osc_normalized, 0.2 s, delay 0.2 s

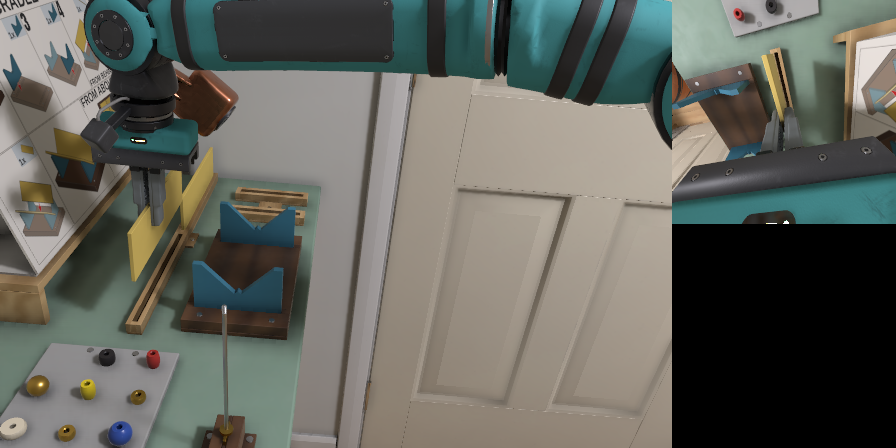R 796 -312 925, 2 -1 -100, 99 -11 2, 4. Camera 645 333 1283, -11 -87 -49, -99 8 8

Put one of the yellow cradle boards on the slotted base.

[-0.186, 0.011, -0.015, -0.032, -0.235, 0.001, 1.00]
